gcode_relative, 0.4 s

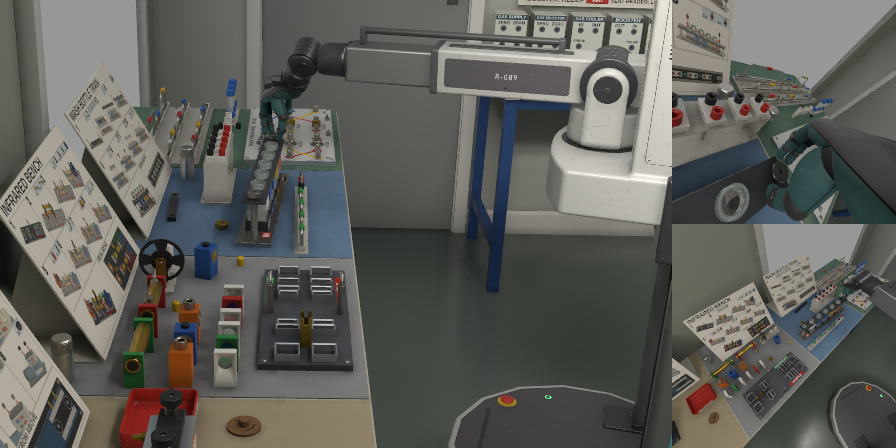R 788 -77 121, 1 0 -100, 72 -69 1, 36, tips 15 22 122, 24 73 123, 6 73 123, -9 31 77, -18 32 68. Base. Camera 61 2127 849, 23 -90 -38, -96 -26 3

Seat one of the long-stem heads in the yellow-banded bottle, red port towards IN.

G91 G1 X25.2 Y-0.4 Z25.7 A-0.1 B0.0 C11.5 S50.2
M100 (thumb) 0.0 -6.9 0.2
M100 (index) 0.1 7.2 0.0
M100 (middle) 0.0 7.2 0.0
M100 (little) -0.1 0.6 3.4
